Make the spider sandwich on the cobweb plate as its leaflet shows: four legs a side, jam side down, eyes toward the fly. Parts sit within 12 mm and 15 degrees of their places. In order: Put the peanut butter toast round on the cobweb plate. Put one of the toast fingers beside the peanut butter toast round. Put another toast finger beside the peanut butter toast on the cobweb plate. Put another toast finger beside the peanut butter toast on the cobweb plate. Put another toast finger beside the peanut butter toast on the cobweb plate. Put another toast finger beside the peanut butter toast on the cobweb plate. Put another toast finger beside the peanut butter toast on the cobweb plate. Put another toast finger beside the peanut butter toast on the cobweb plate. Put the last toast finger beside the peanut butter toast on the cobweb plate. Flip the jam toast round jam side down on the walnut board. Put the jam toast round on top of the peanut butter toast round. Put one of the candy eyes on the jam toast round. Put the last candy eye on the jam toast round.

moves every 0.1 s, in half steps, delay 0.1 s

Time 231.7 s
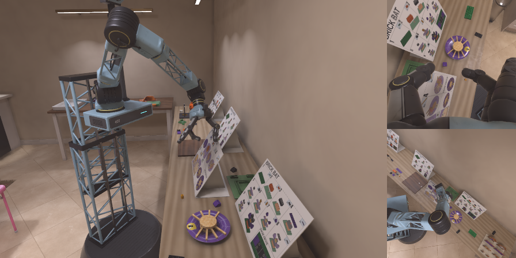C520 R511606514516581444404500473057t500451675i530621660m500531661r470624657e431482491

R501446605500478500500t500511484m500495499e507466538
R500452606500478500500t500510488m500498500
R498460610501476501500t500509493
R497466612501476501500t500507498
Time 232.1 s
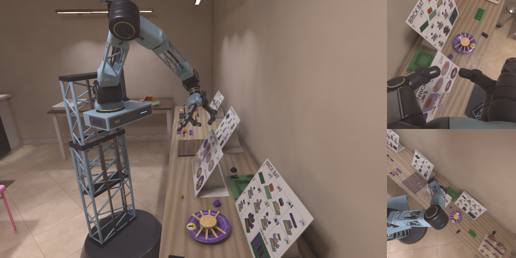C520 R510594538525581447410500457036t500467657i530621660m500525660r470624657e433473501

R497476615501478501500t500506500e533488541
R495486616500480500500t500494504m500497499e544496541
R495496616503480500500t500503501i500504496m500499500e553504543
R495504616501480501500t500503500e558506549
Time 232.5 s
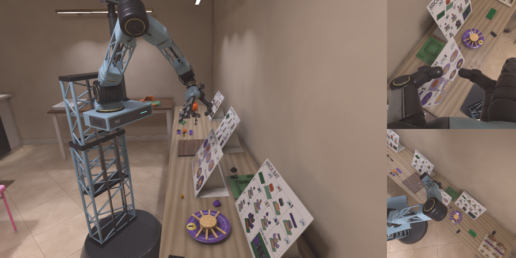C520 R510591562533581451417500444033t500468659i530621660m500524660r470624657e441471510

R495514616501480501500m500501500e566514553
R497524615501480501500i500505496e573522560
R497534612501482501500e578528563
R497540609500484500500i500503497e584536569
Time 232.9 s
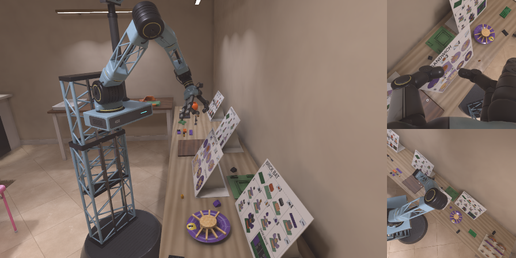C520 R509595585538581456426499433029t500472658i530624657m500525660r470624657e455474523

R497550606499484501500e586546573
R498556605499484501500e584550577
R500562600500486503500e581556580
R499566598499488501500e577560584
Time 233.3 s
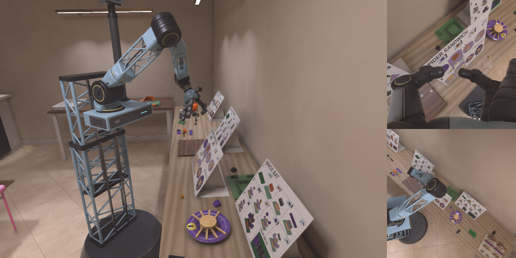C520 R509604603542581459432498427029t500473658i530625656m500525660r470624657e468481534

R499572595499488501500e573566586
R501574593499490501500e567570586
R501578588499490501500e562572586
R501582585499490501500e555576587
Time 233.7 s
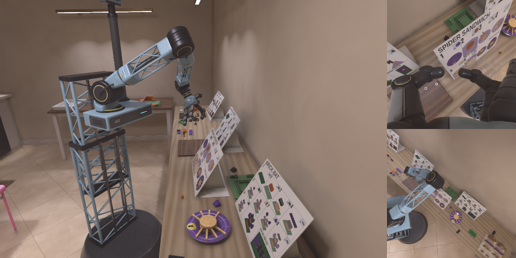C520 R509619622543581461437496422029t500473658i530625656m500525660r470624657e483495552

R502586581499490501500e547578586
R504588579499492501500e542580583
R505590575499492501500e536582580
R502592572499492504500e529584579
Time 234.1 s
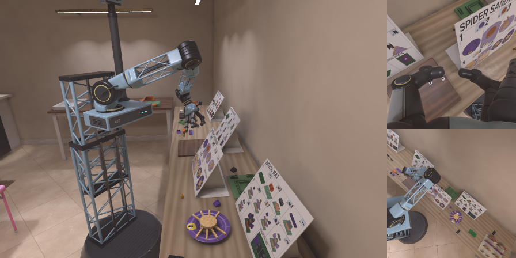C520 R509639640545581461443493418029t500473658i530625656m500525660r470624657e495515575

R503596568499492504500e523584573
R503600565500492503500e518586573
R505600561499494501500e515586565
R503598557499494501500
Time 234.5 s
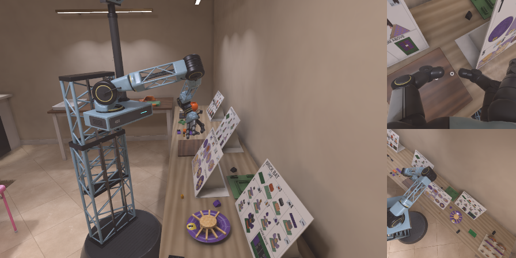C520 R510656652544581462446490416029t500473658i530625656m500525660r470624657e498528587

R503592548500494503500
R505582541
R503566531501496501500
R502552524
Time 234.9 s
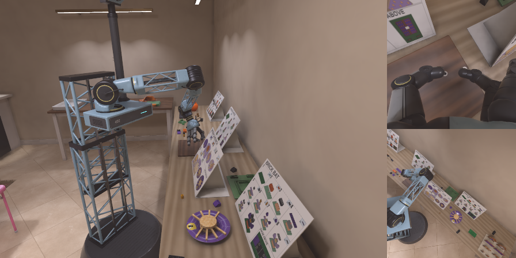C520 R511674662544581462449488415029t500473658i530625656m500525660r470624657e499544599

R500534514
R501520504
hold
R500502500
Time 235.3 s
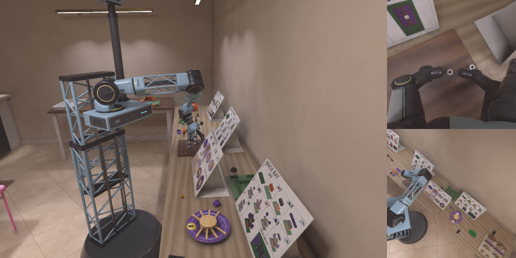C520 R511681664544582463450488414029t500473658i530625656m500525660r470624657e499550603

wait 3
R499504499
R499512499
R496522499
R494530497
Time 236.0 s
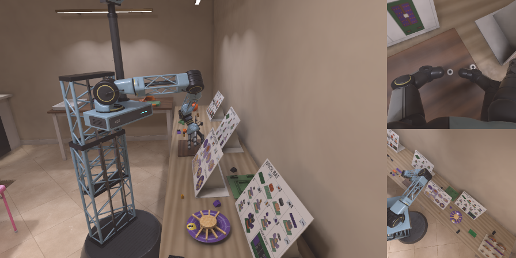C520 R511682664544582463450488414029t500473658i530625656m500525660r470624657e499551603

R496534496
R497534494
R497528497
R499520499
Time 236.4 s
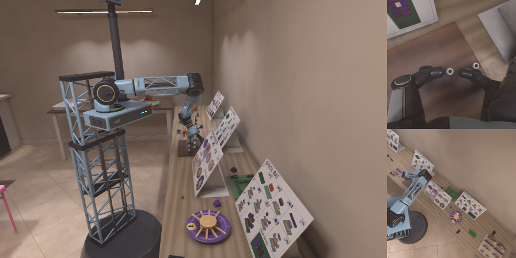C520 R510688664544582463450488414029t500473658i530625656m500525660r470624657e498555605

R500510500
R500508500e501512493
Re503508497
hold
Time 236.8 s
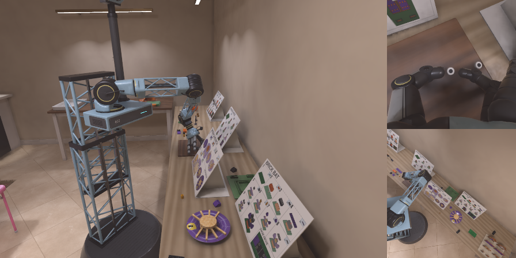C520 R510690664544582463450489414028t500474657i530625656m500525660r470624657e498558605

R497506497
Rt500498502
hold
R497504497t500501501m500497500
R497502497t500503501m500495500
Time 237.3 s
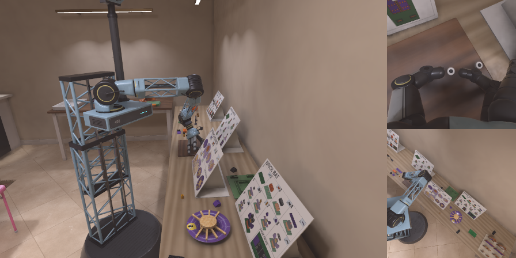C520 R510691664545582464450489414028t500474657i530625656m500525660r470624657e499558605

Rt500504501
Rm500495500
Rt500503501m500495500
Rt500503501m500495500
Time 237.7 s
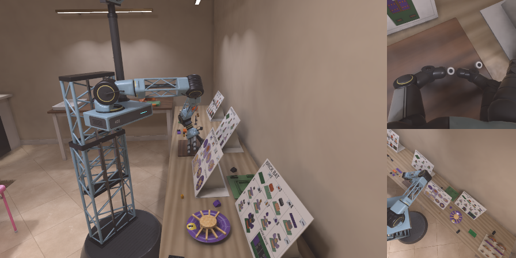C520 R510691664544582463450489414018t500477657i530625656m500519660r470624657e498558605

R500502497m500495500
Rt500503500m500495500
Rt500504500m500495500
Rt500504500m500495500
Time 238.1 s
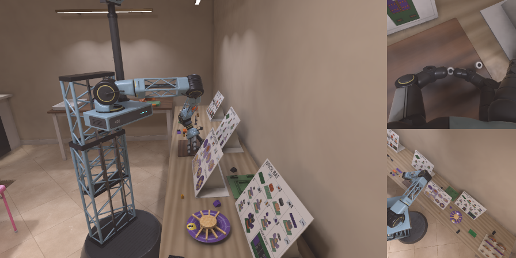C520 R510690664544582463450489414010t500480658i530625656m500513660r470624657e498558605

R499500499t500500499i500499501m500498499
R499498499t500502498i500493506m500495496r500494505
R499490499r500493506
R499480499t500503499i500492506m500496498r500492506
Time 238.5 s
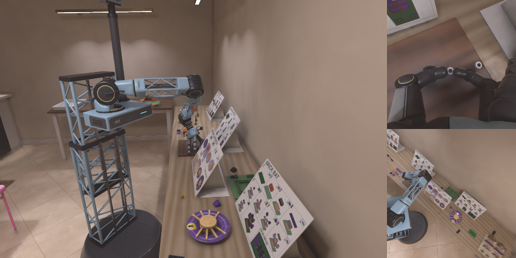C520 R510690664544582463450488414010t500480658i530622660m500513660r470621660e498557605

R499468499i500492506r500492506
R501460499i500492506r500493505
R501462499r500495504
R499472499r500497502
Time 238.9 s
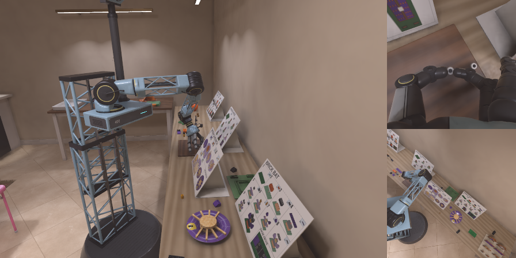C520 R510684664544582463450488414010t500480658i530612667m500513660r470612667e499553604

R500482500
hold
R500498500
hold
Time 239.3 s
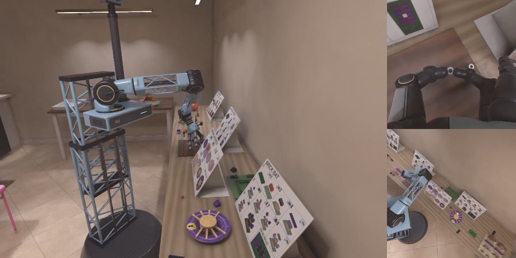C520 R510681664544582463450488414010t500480658i530610668m500513660r470610668e499550603

hold
R499494499
R499486493
R498472484
R497458475501502499500e504470467
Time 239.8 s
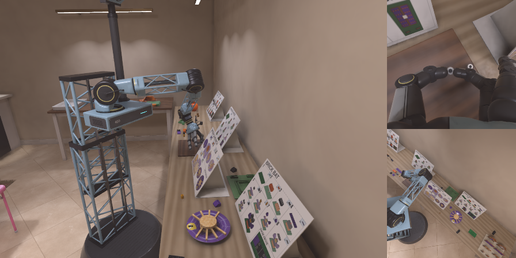C520 R510679663544582463450488414010t500480658i530610668m500513660r470610668e499549602

R497442463
R494430452500504497500
R494418441500504497500
R491414432501506496500
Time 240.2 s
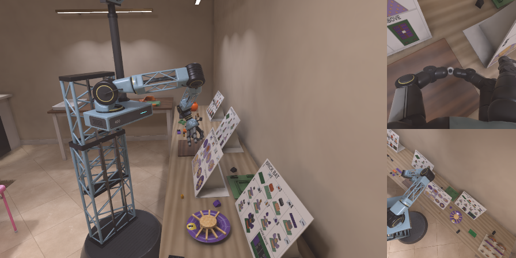C520 R509667655545581463448490415010t500480658i530610668m500513660r470610668e499540594

R492412422501506496500
R494414418500506497500e487422417
R494418415501506499500
R495422411501508499500
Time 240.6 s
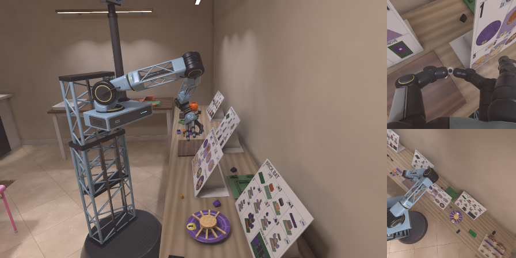C520 R508650640546581463445493416010t500480658i530610668m500513660r470610668e498524580

R495426405501508496500
R495432402501508496500
R498438400501508499500e457432404
R500440397501510499500e451436401
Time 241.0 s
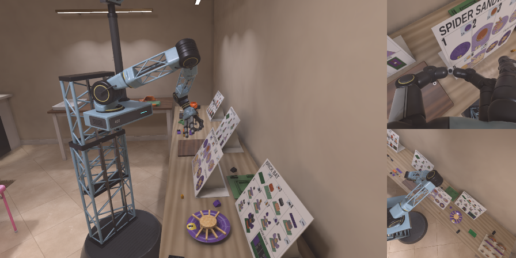C520 R507635621546580463441496419009t500480658i530610668m500513660r470610668e491508561

R500444394501508499500e444438400
R499450393501508499500
R498458388501508499500
R499464387501508499500
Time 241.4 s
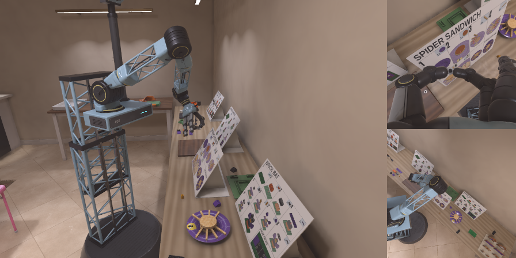C520 R507624597545581461436498423009t500480658i530610668m500513660r470610668e477492536

R499470387500508497500e427454412
R498474385500510497500e426462416
R498484383500510500500e424468420
R498490383500508500500e424470426
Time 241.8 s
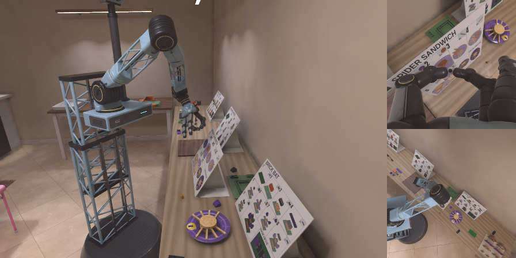C520 R507619577544580460432500426009t500480658i530610668m500513660r470610668e466486523

R498498383499508499500e429478430
R496504384499510499500e433484434
R496512384500510500500
R496518384499508501500
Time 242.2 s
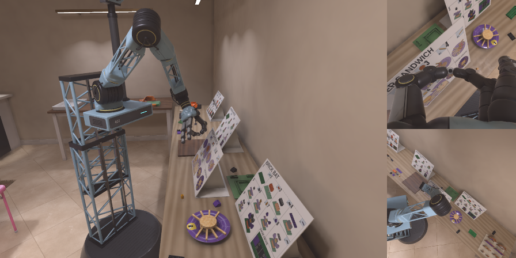C520 R506619553541580457428500430009t500480658i530610668m500513660r470610668e451481509

R496524384499508501500
R498530385497510500500e457516447
R498536388497510500500e464526445
R498542391497510503500e470530448
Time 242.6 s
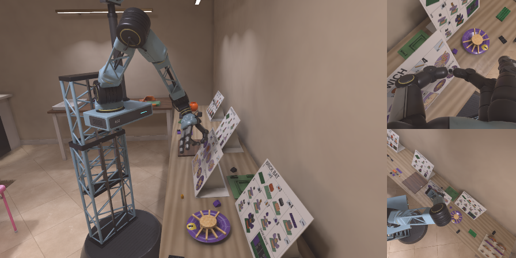C520 R506624530538580454424499435009t500480658i530610668m500513660r470610668e440481498

R496548393497510503500
R498552394497510503500
R498554397497508503500
R498556397497508503500e483544458
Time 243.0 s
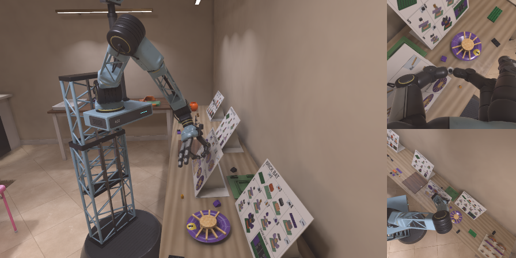C520 R505634508533580450420496440009t500480658i530610668m500513660r470610668e435488488

R498562400497508503500e487552456
R498568402499510504500e491558458
R499570407499510504500
R501572411499508504500
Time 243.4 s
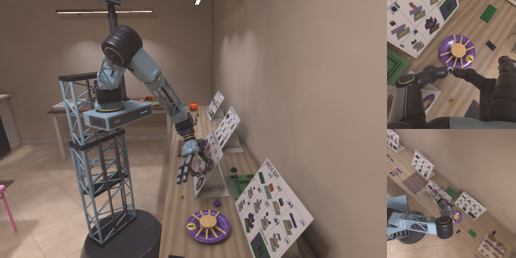C520 R505647488527581448417493445009t500480658i530610668m500513660r470610668e433498479

R499576415499508504500
R498580419500508503500
R498576431500506503500e503568472
R499568443500504503500e501562476
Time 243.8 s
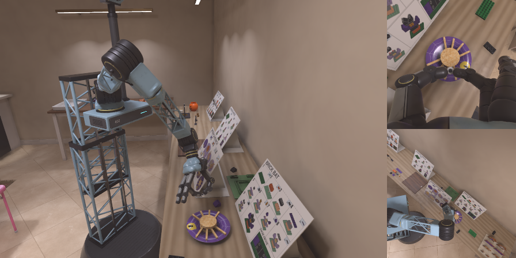C520 R505662471522581446414490450009t500480658i530610668m500513660r470610668e433510473

R500556458500504503500e507552484
R501544470e506540489
R500530483e504526493
R499518493500502500500e500516494
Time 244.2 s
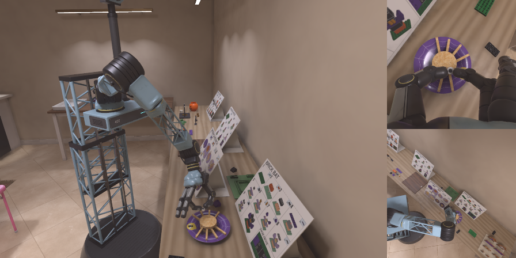C520 R505673463519582446413488452009t500480658i530610668m500513660r470610668e434521469

R501508499
R503502500500500500500
R500500500
hold
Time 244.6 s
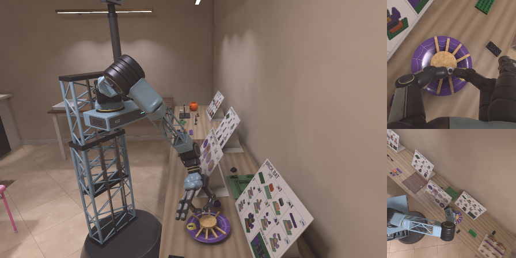C520 R505675462519582446413488452009t500480658i530610668m500513660r470610668e434523469

hold
R500504500
R501510499
R501520499
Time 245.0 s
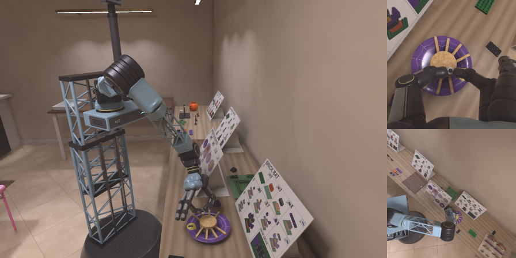C520 R505675462519582446413488452009t500480658i530610668m500513660r470610668e434523469

R503526500
R500528500
R501526499
R499520499
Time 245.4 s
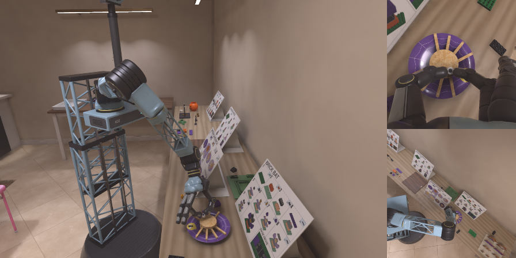C520 R505681462519582446413488452009t500480658i530610668m500513660r470610668e436528468

R500516500
R500510500
R500506500
hold
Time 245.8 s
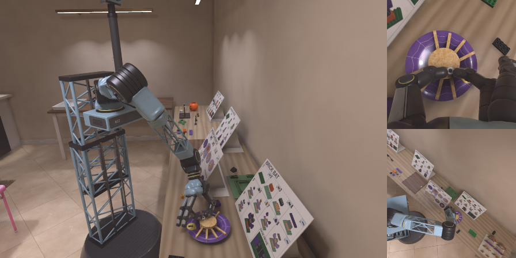C520 R505683462519582446413488452009t500480658i530610668m500513660r470610668e436531468

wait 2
Rt500501499m500498499
Rt500499500m500499500
Rm500501500
Rt500499500
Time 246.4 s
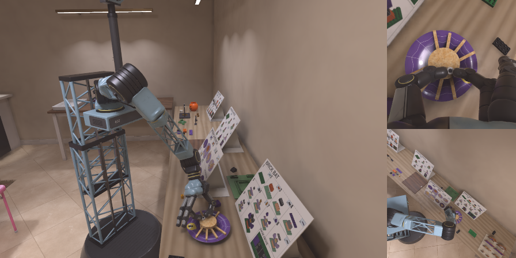C520 R505684462519582446413488452010t500480658i530610668m500513660r470610668e436531468

Rt500498500i500504497m500505500r500504497
Rt500497500i500509493m500506500r500509493
Rt500499500i500511492r500511492
Ri500509493r500509493
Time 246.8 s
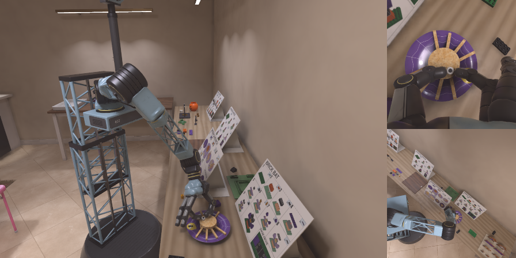C520 R505683462519582446413488452017t500478658i530618662m500518660r470618662e436531468

R500498500t500501500i500506495r500506495
R500492500
R500480503i500504497r500502498
R500466508500498500500
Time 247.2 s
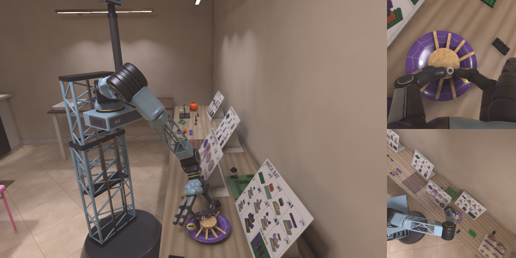C520 R505682462519582446413488452018t500478658i530623659m500519660r470624657e436529468

R502452518i500502498
R502438527499496499500e490448510
R503422537500494497500e486438514
R503408545499490496500e482424519
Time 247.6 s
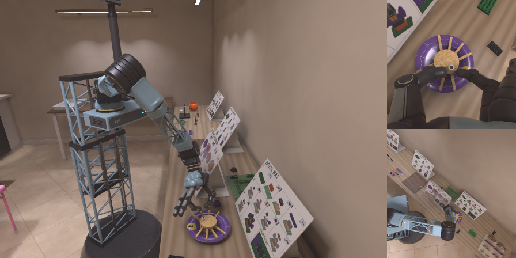C520 R506670467522581446414489450017t500478658i530625657m500519660r470624657e434519470

R505402555499488496500e480412526
R506398562499488496500e483412531
R506400565500490497500e482412536
R505398566501488496500
